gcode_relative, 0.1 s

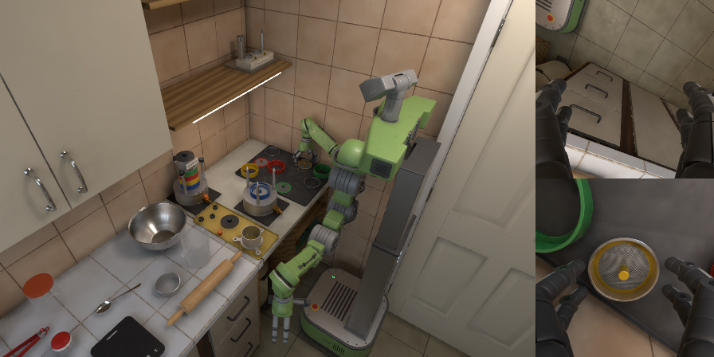R 515 -299 44, 0 0 -100, 70 71 0, 90, tips 18 -52 147, 18 53 147, -18 54 147, -18 -55 147. L 77 637 100, 0 0 -100, -45 89 0, 126, tips 18 74 147, 18 -74 147, -18 -74 147, -18 74 147. Base. Camera -210 1144 1221, 44 -64 -63, -82 -57 0

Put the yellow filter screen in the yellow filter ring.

T1 G91 G1 X0.5 Y1.0 Z2.3 A-0.1 B-1.0 C1.9 S70.3
T1 M100 (ring) 0.0 1.0 0.0
